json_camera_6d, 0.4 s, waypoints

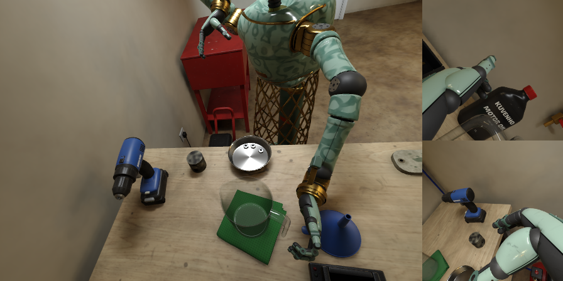R 12 -299 615, 27 94 -22, -84 34 43, 81, tips 13 -10 103, 18 89 104, 3 90 105. L 143 189 395, -95 24 -22, -32 -76 56, 0, tips 54 -80 67, 19 -68 88, 4 -71 93. Camera 603, -22 -63 -75
{"right": {"position": [0.012, -0.299, 0.615], "rotation": [-0.479, -0.068, -0.875, -0.835, 0.342, 0.430], "gripper": 0.081, "thumb": [0.013, -0.010, 0.103], "index": [0.018, 0.089, 0.104], "middle": [0.003, 0.090, 0.105]}, "left": {"position": [0.143, 0.189, 0.395], "rotation": [0.033, -0.605, -0.796, -0.325, -0.759, 0.564], "gripper": 0.000, "thumb": [0.054, -0.080, 0.067], "index": [0.019, -0.068, 0.088], "middle": [0.004, -0.071, 0.093]}}

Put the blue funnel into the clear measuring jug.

{"right": {"position": [0.011, -0.300, 0.615], "rotation": [-0.478, -0.069, -0.875, -0.836, 0.342, 0.430], "gripper": 0.081, "thumb": [0.013, -0.010, 0.103], "index": [0.018, 0.089, 0.104], "middle": [0.003, 0.090, 0.105]}, "left": {"position": [0.167, 0.165, 0.335], "rotation": [0.035, -0.606, -0.795, -0.326, -0.758, 0.565], "gripper": 0.000, "thumb": [0.054, -0.080, 0.067], "index": [0.019, -0.067, 0.088], "middle": [0.004, -0.070, 0.093]}}
